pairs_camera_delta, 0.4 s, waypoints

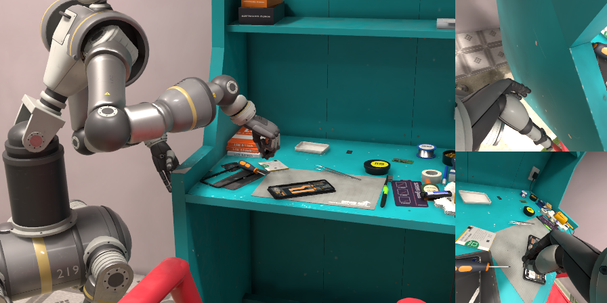R 94 6 1682, 4 89 46, 100 -2 -4, 0, tips 13 35 104, 20 41 105, 6 42 105, -8 33 53, -18 33 47. L -136 73 1828, 26 67 -69, -33 -61 -72, 81, tips 13 10 103, 18 -89 104, 3 -89 105, -11 -90 102, -24 -88 86. Camera 1407, -3 -94 -34

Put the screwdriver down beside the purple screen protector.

R: position x=-28 y=-6 z=+71 rotation rx=-9.9 ry=-23.0 rz=-10.3 grip=+1 thumb thumb_x=+1 thumb_y=+4 thumb_z=-2 index index_x=+0 index_y=-2 index_z=-1 middle middle_x=+0 middle_y=-2 middle_z=-2 ring ring_x=+0 ring_y=+1 ring_z=-1 little little_x=+0 little_y=+0 little_z=-1 | L: position x=+0 y=+0 z=+0 rotation rx=-0.3 ry=+0.1 rz=+0.1
